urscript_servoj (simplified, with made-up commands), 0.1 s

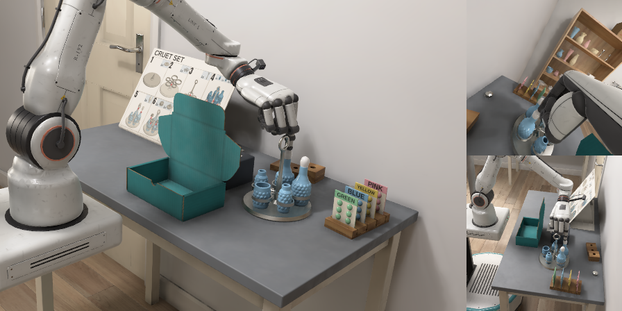R joints 2 16 107 -86 82 101, 592 -233 954, 9 -33 -94, -9 -94 33, 0, tips 30 62 114, 24 68 177, 9 62 106, -14 57 94, -31 55 85. Torso joints 426. Base. Camera -476 -986 1388, 71 62 -35, 68 -73 8
servoj([0.0426, 0.2766, 1.8753, -1.5058, 1.4360, 1.7703])
rq_move(255)
set_thumb([0.030, 0.062, 0.114])
set_index([0.024, 0.068, 0.177])
set_middle([0.009, 0.062, 0.106])
set_ring([-0.014, 0.057, 0.094])
set_little([-0.031, 0.055, 0.085])
set_torso([0.426])
set_base([0.000, 0.000, 0.0000])

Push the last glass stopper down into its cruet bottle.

servoj([0.0436, 0.2634, 1.8647, -1.5009, 1.4503, 1.7405])
set_thumb([0.031, 0.062, 0.114])
set_index([0.024, 0.069, 0.177])
set_middle([0.009, 0.061, 0.105])
set_little([-0.031, 0.055, 0.084])
set_base([0.000, 0.000, -0.0001])
